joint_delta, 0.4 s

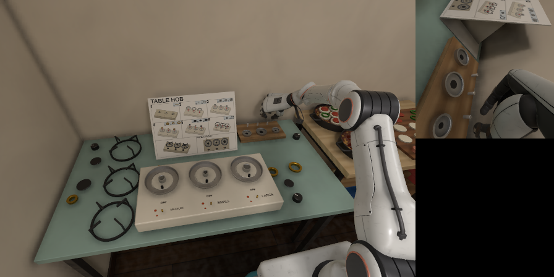R joints 20 55 64 44 47 -144, 877 -170 82, 47 -24 -85, 46 89 0, 7, tips 21 46 176, 22 87 178, 9 62 105, -14 57 93, -30 56 85. Torso joints 516. Base. Camera 24 366 762, 73 -15 -67, -20 -98 0

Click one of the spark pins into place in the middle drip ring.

R499502503506496495501t500500500i500501500m500500499r500500500l500500500 B500500500
